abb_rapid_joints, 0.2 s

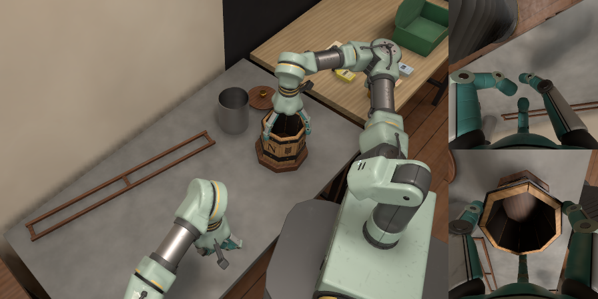R joints 117 82 -105 127 -121 121 62, 331 -402 149, -1 0 -100, -52 85 0, 135, tips 0 -77 147, 65 36 147, -65 37 147. L joints 98 26 -76 124 -118 124 130, 362 77 188, 0 0 -100, 28 96 0, 10, tips 0 0 146, 17 -9 108, -17 -10 108. Torso joints 310. Base. Camera 143 429 1131, 26 -54 -80, -92 -40 -3
T_ROB_R: MoveAbsJ [117.3,81.8,-104.6,126.9,-121.1,121.5,62.0], vmax, fine, tool0;
T_ROB_R: g_MoveTo 134.9;
T_ROB_R: Set_thumb [0.0,-76.9,147.4];
T_ROB_R: Set_index [64.9,36.4,147.4];
T_ROB_R: Set_middle [-65.2,36.8,147.4];
T_ROB_L: MoveAbsJ [98.3,26.2,-76.4,124.1,-117.8,124.3,130.3], vmax, fine, tool0;
T_ROB_L: g_MoveTo 10.0;
T_ROB_L: Set_thumb [0.0,-0.4,146.4];
T_ROB_L: Set_index [16.8,-9.2,108.0];
T_ROB_L: Set_middle [-16.9,-9.6,108.2];
Set_torso [309.7];
Set_base [0.0,0.0,0.0];

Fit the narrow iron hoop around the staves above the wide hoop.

T_ROB_R: MoveAbsJ [116.2,82.1,-104.8,127.4,-121.2,119.9,63.1], vmax, fine, tool0;
T_ROB_R: g_MoveTo 119.8;
T_ROB_R: Set_thumb [0.0,-65.5,150.1];
T_ROB_R: Set_index [51.7,27.0,150.4];
T_ROB_R: Set_middle [-52.2,27.2,150.4];
T_ROB_L: Set_thumb [0.0,-1.2,146.5];
T_ROB_L: Set_index [16.7,-9.1,108.1];
T_ROB_L: Set_middle [-17.0,-9.6,108.1];
